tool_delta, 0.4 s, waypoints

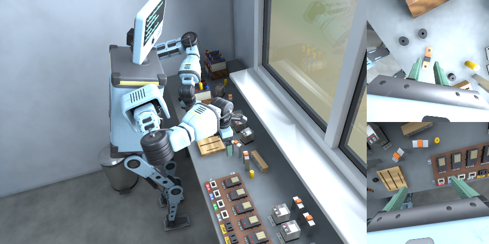R 40 908 871, 0 100 1, 23 1 -97, 110. L -97 1051 1257, 9 98 17, 88 0 -47, 31. Base. Camera 1113, -10 65 75, 99 15 0

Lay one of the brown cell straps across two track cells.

R500500501500500500500 L492500543499500501500 B500500500
